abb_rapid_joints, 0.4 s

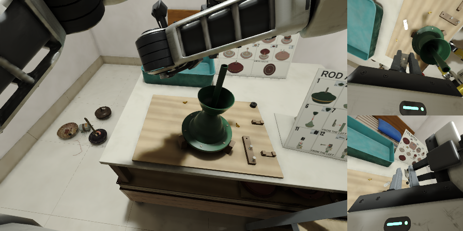R joints 112 -2 -112 95 -133 101 64, 538 0 335, 88 -36 -31, 1 -64 77, 18. L joints 108 -3 -95 52 -81 90 -21, 548 -39 323, 19 0 -98, -95 -24 -18, 20. Torso joints 463. Base. Head 8 49. Camera 117 11 513, 65 10 -75, 15 -99 0
T_ROB_R: MoveAbsJ [112.4,-1.9,-111.6,95.2,-133.2,100.6,64.0], vmax, fine, tool0;
T_ROB_R: g_MoveTo 18.0;
T_ROB_L: MoveAbsJ [108.1,-3.2,-94.5,51.9,-81.0,90.5,-21.2], vmax, fine, tool0;
T_ROB_L: g_MoveTo 20.3;
Set_torso [463.1];
Set_base [0.0,0.0,0.0];
Set_head [8.4,48.8];

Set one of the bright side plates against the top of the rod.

T_ROB_R: MoveAbsJ [112.4,-2.0,-111.5,95.1,-133.2,100.7,64.0], vmax, fine, tool0;
T_ROB_R: g_MoveTo 0.0;
T_ROB_L: g_MoveTo 0.3;
Set_head [8.2,48.7];
